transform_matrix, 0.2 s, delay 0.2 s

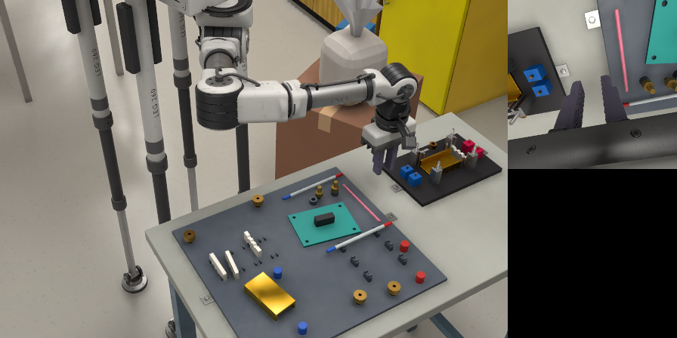R 682 69 90, 0 0 -100, -25 -97 0, 22. Base. Camera 1258 -885 1038, -54 52 -66, 70 72 0
matrix: 0.967 -0.253 0.004 0.682 -0.253 -0.967 0.004 0.069 0.003 -0.005 -1.000 0.090; gripper: 0.022
base: 0.000 0.000 0.000

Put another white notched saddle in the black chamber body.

matrix: 0.965 -0.262 -0.001 0.655 -0.262 -0.965 -0.002 -0.033 -0.001 0.003 -1.000 0.082
